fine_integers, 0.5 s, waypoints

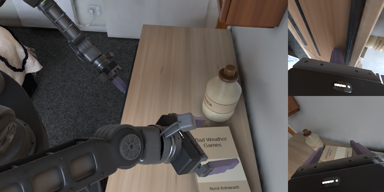R 458 -487 456, 83 -17 -53, -20 -98 0, 110. L 530 -16 165, 26 -78 -57, 19 -54 82, 0. Camera 150 -638 944, 40 54 -74, 80 -60 -1
45752,-48741,45555,26484,-2731,14678,10955,53037,-1565,16506,21569,3629,1770,0

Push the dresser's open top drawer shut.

45776,-48736,45548,26498,-2731,14678,10955,54042,-2477,16447,21564,3664,1814,17
